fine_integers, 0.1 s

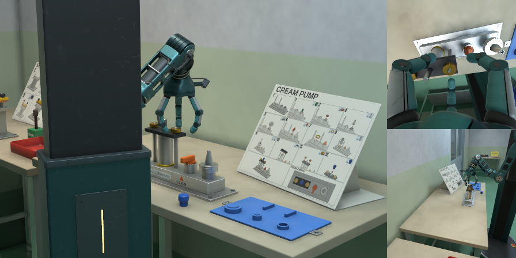R 188 -327 1018, 0 0 -100, -94 34 0, 71, tips 0 -44 152, 38 22 152, -38 22 152. Base. Camera -1422 313 1397, 90 -38 -22, -39 -92 0
18754,-32722,101800,-18010,25710,5,7090,0,-4354,15210,3760,2171,15209,-3836,2215,15224,0,0,0

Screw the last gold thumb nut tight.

18850,-32497,101742,-17998,25712,7,6858,0,-4158,15209,3566,2070,15206,-3628,2083,15222,-5,0,1
